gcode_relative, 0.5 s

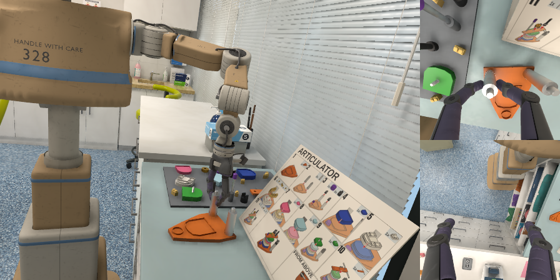R 285 -196 424, 0 0 -100, 0 100 0, 126, tips 0 -74 146, 0 74 147. L 366 449 69, 0 0 -100, 98 17 0, 19, tips 0 18 145, 0 -17 146. Base. Camera 1106 102 509, -88 36 -30, 33 93 15

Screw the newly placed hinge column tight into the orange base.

T2 G91 G1 X-0.3 Y-0.1 Z-0.3 A-0.1 B0.2 C-63.7 S3.9
T2 M100 (thumb) 0.0 1.0 0.6
